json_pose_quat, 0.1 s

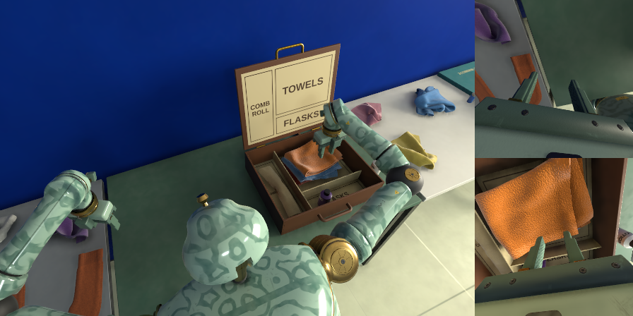R 507 -507 129, 2 -7 -100, -1 -100 7, 36. L 477 296 214, 10 0 -100, -49 -87 -5, 59. Base. Camera -30 48 924, 62 -22 -75, -38 -92 -5
{"right": {"position": [0.507, -0.507, 0.129], "rotation": [0.033, 0.999, -0.005, 0.010], "gripper": 0.036}, "left": {"position": [0.477, 0.296, 0.214], "rotation": [0.013, -0.966, 0.254, -0.047], "gripper": 0.059}, "base": [0.000, 0.000, 0.000]}

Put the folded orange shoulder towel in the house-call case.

{"right": {"position": [0.506, -0.508, 0.114], "rotation": [0.035, 0.999, -0.005, 0.003]}}
